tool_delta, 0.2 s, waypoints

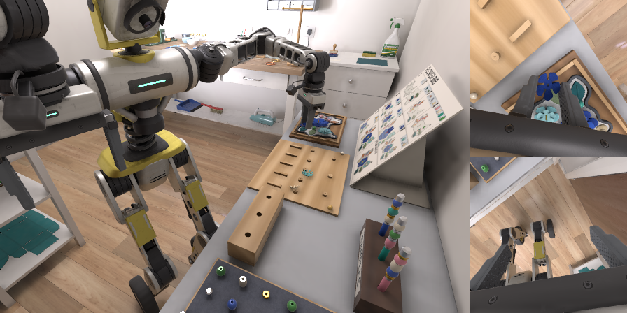R -227 220 272, 0 100 0, -73 0 -68, 110. L 255 387 793, 0 100 0, -19 0 98, 30. Base. Camera 457, 0 56 83, 100 0 0

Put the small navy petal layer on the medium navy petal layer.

R500500500 L462534500500500516498 B500500500
